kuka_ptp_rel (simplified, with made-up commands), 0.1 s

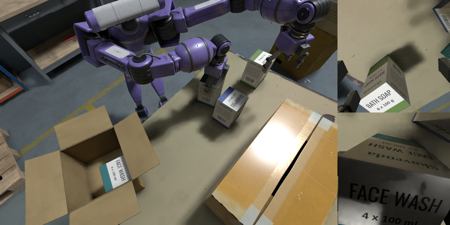R joints 136 5 -78 73 -81 88 -124, 423 324 130, 0 0 -100, 66 -75 0, 128. L joints 123 106 -78 74 101 -104 -3, 540 573 261, 0 0 -100, 0 -100 0, 128. Torso joints 332. Camera 941 -36 842, -52 10 -85, 32 94 -8

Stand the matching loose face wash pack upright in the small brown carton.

R: PTP_REL {A1 0.03, A2 -0.02, A3 -0.01, A4 -0.09, A5 0.04, A6 0.03, A7 -0.03}
R: GRIP(97.9)
